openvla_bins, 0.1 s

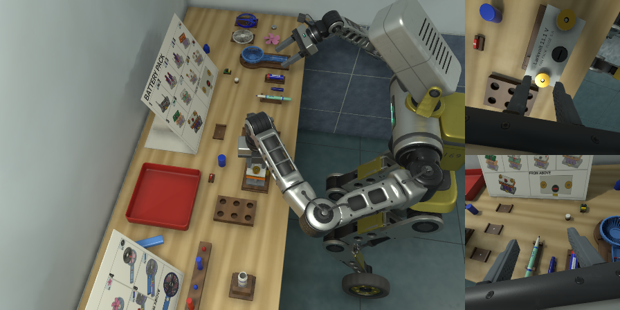R 178 -355 1515, -79 47 38, -22 -81 55, 72. L 74 28 1303, 2 51 86, 100 4 -5, 33. Base. Camera 1224, -1 -56 -83

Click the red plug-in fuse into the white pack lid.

128 128 128 128 128 128 167 124 129 123 142 129 127 78 128 128 128
